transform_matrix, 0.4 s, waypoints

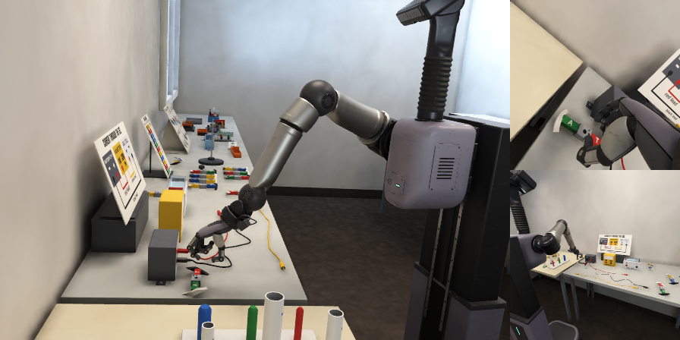R 585 -58 70, 8 11 -99, 93 -37 3, 16, tips 14 19 91, 14 59 91, 6 37 62, -8 34 55. Base. Camera 754 1027 568, -24 -94 -23, -97 24 6
matrix: 0.361 0.929 0.078 0.585 0.924 -0.368 0.109 -0.058 0.130 0.032 -0.991 0.070; gripper: 0.016; thumb: 0.014 0.019 0.091; index: 0.014 0.059 0.091; middle: 0.006 0.037 0.062; ring: -0.008 0.034 0.055
base: 0.000 0.000 0.000

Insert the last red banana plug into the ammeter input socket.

matrix: 0.804 0.531 0.267 0.555 0.529 -0.844 0.087 -0.097 0.272 0.072 -0.960 0.078; gripper: 0.013; thumb: 0.014 0.020 0.090; index: 0.014 0.055 0.090
